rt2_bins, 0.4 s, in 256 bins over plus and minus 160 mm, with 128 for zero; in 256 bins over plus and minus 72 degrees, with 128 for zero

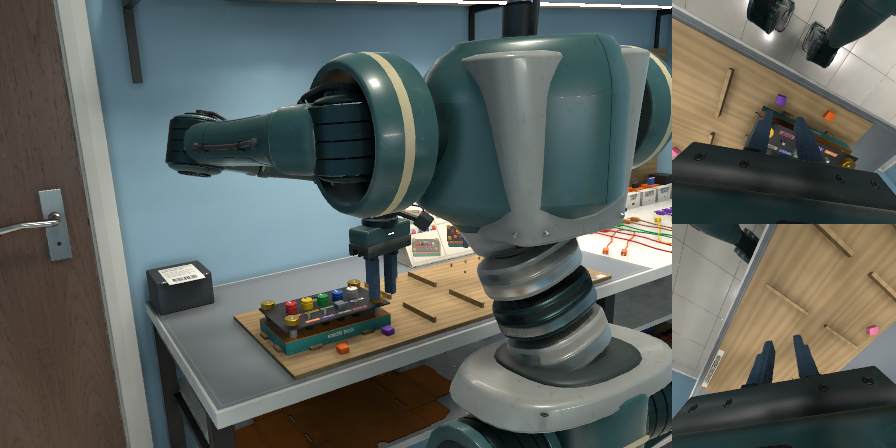R 356 -230 124, 0 0 -100, 69 73 0, 27. L 300 37 96, 0 0 -100, -24 97 0, 30. Base. Camera -488 539 448, 86 -45 -24, -48 -88 -6

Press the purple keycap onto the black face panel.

0 128 128 128 128 128 128 192 125 125 102 128 128 119 184 128 128 128
